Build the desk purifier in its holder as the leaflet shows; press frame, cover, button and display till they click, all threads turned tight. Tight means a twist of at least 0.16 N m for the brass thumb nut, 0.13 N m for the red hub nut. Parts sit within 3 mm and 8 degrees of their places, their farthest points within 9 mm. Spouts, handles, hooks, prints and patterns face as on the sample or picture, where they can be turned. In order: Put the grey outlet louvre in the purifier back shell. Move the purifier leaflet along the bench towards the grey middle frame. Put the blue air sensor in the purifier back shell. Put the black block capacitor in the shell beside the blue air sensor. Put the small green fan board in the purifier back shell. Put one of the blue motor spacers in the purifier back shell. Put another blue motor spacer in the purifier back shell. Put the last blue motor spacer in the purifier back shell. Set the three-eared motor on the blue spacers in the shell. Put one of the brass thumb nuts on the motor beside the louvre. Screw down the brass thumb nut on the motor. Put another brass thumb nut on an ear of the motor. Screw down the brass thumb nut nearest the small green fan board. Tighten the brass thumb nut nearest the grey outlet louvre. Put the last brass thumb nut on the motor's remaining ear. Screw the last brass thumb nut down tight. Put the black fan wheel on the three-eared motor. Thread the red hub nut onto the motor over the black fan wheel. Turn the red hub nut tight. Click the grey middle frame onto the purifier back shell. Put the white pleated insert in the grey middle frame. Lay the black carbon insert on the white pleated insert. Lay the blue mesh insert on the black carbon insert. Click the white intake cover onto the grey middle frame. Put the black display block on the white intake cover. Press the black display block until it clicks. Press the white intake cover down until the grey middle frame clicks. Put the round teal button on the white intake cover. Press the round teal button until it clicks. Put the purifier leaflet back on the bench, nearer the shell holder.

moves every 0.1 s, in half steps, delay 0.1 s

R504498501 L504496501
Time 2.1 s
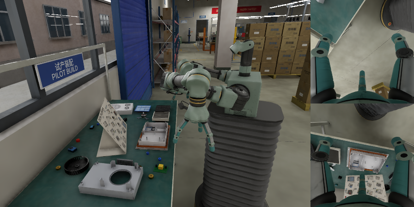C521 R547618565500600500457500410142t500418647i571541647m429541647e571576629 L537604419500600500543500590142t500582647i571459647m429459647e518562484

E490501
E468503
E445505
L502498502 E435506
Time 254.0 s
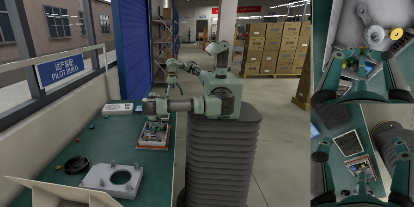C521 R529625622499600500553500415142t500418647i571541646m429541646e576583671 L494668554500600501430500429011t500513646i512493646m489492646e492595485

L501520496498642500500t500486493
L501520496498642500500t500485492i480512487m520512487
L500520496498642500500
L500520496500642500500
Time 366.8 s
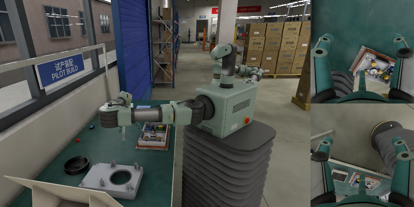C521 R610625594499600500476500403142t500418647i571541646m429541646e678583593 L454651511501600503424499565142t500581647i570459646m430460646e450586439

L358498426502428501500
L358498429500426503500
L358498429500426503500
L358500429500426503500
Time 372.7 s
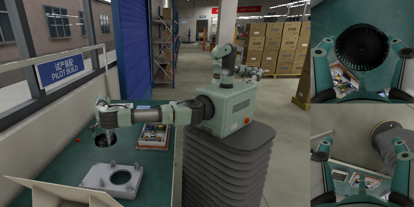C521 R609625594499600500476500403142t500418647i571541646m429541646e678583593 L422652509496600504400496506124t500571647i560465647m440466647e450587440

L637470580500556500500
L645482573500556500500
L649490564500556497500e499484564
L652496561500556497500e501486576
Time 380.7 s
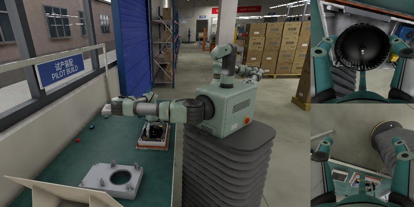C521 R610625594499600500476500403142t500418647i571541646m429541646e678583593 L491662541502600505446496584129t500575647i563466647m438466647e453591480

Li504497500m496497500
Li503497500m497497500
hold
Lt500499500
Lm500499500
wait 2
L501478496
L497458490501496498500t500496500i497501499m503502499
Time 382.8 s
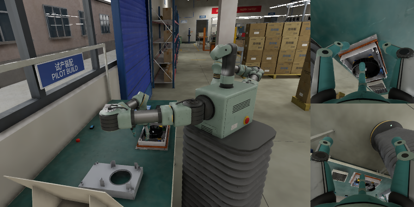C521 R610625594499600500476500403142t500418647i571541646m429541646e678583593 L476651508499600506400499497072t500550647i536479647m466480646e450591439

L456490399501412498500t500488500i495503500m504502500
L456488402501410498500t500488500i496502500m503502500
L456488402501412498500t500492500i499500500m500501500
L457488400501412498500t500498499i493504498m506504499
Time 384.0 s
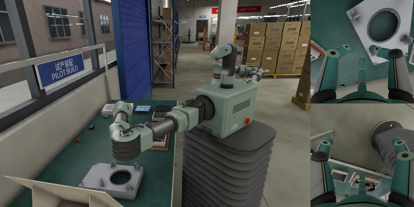C521 R609625594499600500476500403142t500418647i571541646m429541646e678583593 L454647460492600503497503400036t500528646i522488645m479487645e474590389

L456488402502412501500e548504456
L457488400499412502500e545506464
L457488400499412502500e543508470
L456488405499414502500e534504475
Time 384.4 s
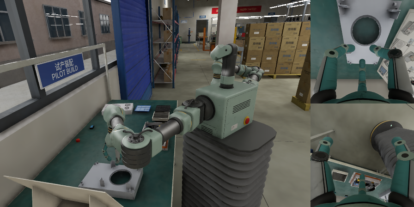C521 R609625594499600500476500403142t500418647i571541646m429541646e678583593 L446646443491600500545504411042t500529647i525486647m475486646e483590381

L464490418500426503500e525502484
L472492437499442502500e516500489
L484496461499466502500e509504494
L493496480
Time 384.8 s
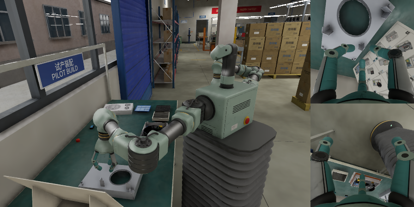C521 R609624594499600500476500403142t500418647i571541646m429541646e678583593 L440644431492600496577504436042t500529647i525486647m475485646e488591377

hold
hold
hold
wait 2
L504496501
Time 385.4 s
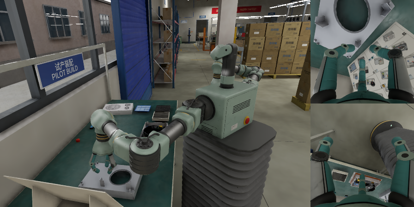C521 R609625594499600500476500403142t500418647i571541646m429541646e678583593 L439644427492600495583504444042t500529647i525486647m475485646e489591377

hold
hold
L502498501
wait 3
B500499499
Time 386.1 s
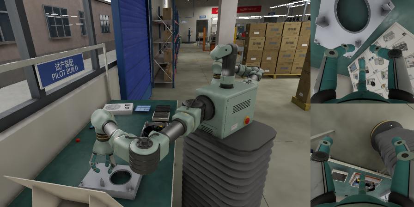C521 R609625594499600500476500403142t500418647i571541646m429541646e678583593 L439644427492600495583504444042t500529647i525486647m475485646e489591377

B498495489
B496487472
B493479454
B491475445
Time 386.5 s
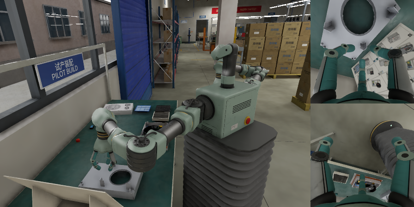C521 R617624593500600500471500404142t500418647i571541646m429541646e684583591 L438645435492600495580504440042t500529647i525486647m475485646e488591381

B491476446
B493480457
B497489476
B500499488
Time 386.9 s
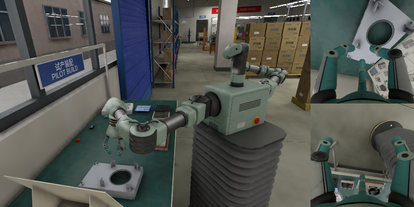C521 R645625592499600500458500409142t500418647i571541646m429541646e709583579 L446643460490599496571504430042t500529647i525486647m475485646e485591399

L489506495501498498500 B505507486
B509511471
B513515456
B517518443
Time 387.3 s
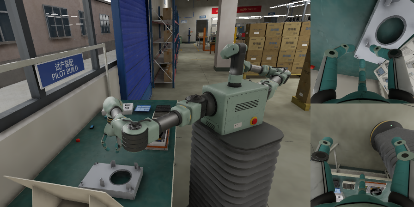C521 R646624589500600501453500412142t500418647i571541646m429541646e712582575 L440644469491600497567504426042t500529647i525486647m475485646e479591407

B520521434
B523523427
B524525423
B524526421
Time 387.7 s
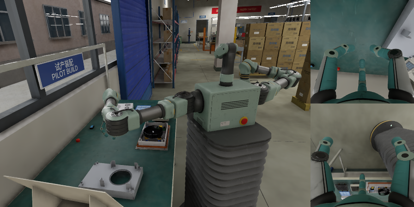C521 R655625583499600500437500423142t500418647i571541646m429541646e716583557 L430644505490600499552504415042t500529647i525486647m475485646e457591434

B523525423
B522523427
B520520435
B516518445
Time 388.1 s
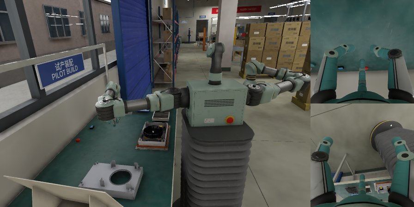C521 R662624574500600501422500438142t500418647i571541646m429541646e717583535 L426644546491600501533504406042t500529647i525486647m475485646e437591471

B512514457
B508509471
B504504486
hold
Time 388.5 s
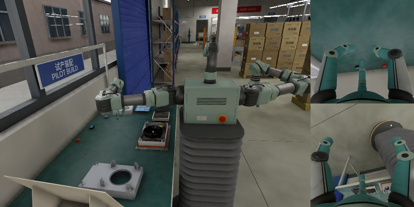C521 R666624569500600501415500447142t500418647i571541646m429541646e716583521 L427644567491600501522504403042t500529647i525486647m475485646e429591495

hold
hold
hold
hold
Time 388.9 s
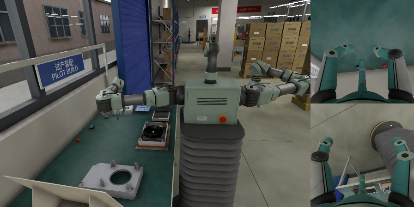C521 R666625568500600501415500447142t500418647i571541646m429541646e715583521 L428644566490600502522504403042t500529647i525486647m475485646e429591496

B500501500
B500504500
B500507500
hold
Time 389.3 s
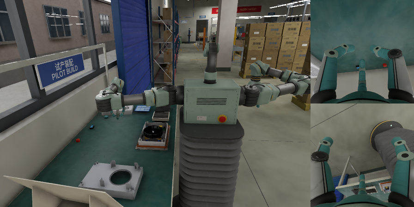C521 R666625569500600500415500447142t500418647i571541646m429541646e715583521 L427644567490600502522504403042t500529647i525486647m475485646e429591496

hold
hold
L506494497
hold
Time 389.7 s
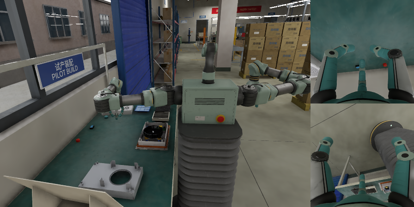C521 R664624569500600501415500447142t500418647i571541646m429541646e713583521 L426644567491600502522504403042t500529647i525486647m475485646e427591496

hold
hold
L479504491
L456508483
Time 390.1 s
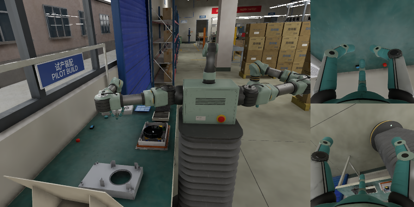C521 R664625569500600501415500447142t500418647i571541646m429541646e714583521 L426644567490600502522504403042t500529647i525486647m475485646e427591496

L420518470
L392526461
L369532452e507506475
L356534447500500500500e504508485
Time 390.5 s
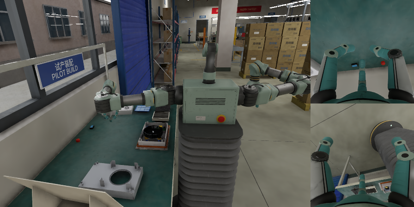C521 R664625569500600501415500447142t500418647i571541646m429541646e714583521 L413647563491600502522504403042t500529647i525486647m475485646e428591492

L350536446e500508500
L350536446e494508519
L351536448e490508535
L353534448e488512550
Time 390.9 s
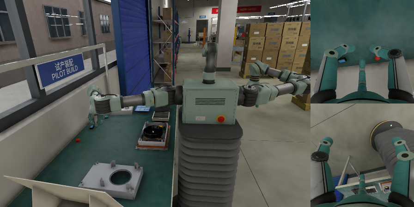C521 R664625569500600501415500447142t500418647i571541646m429541646e714583521 L389654554492600501522503403042t500529647i525486647m475485646e428592492

L363532450500500500500
L376530455
L399530464
L426534475
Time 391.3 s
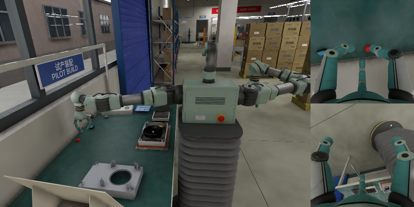C521 R664624569500600501415500447142t500418647i571541646m429541646e714582521 L366660546493600501522503403042t500529647i525486647m475485646e426594501

L456536485
L479536493
L493528495
L500516498500500502500
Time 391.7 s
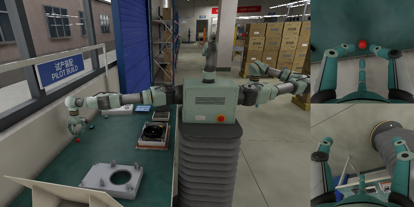C521 R664625569500600500415500447142t500418647i571541646m429541646e714582521 L359666544492600501522503403042t500529647i525486647m475485646e426596512

hold
L502498498
hold
hold
L502514498
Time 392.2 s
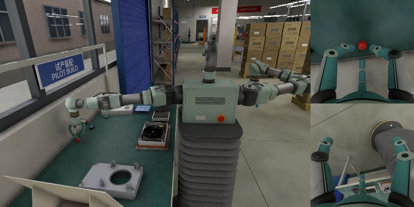C521 R664625569500600501415500447142t500418647i571541646m429541646e714582521 L359668544492600501522503403042t500529647i525486647m475485646e426597512

L501532496
L500548496
L500548498
L500534498
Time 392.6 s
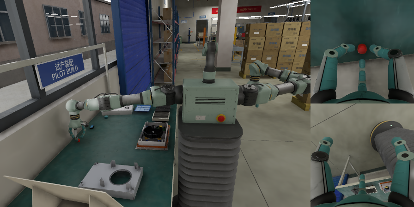C521 R664625569500600501415500447142t500418647i571541646m429541646e714582521 L359672543492600501522503403042t500529647i525486647m475485646e426598514

hold
hold
Lt500496500i496501500m503502500
Lt500495500i496502500m504502500
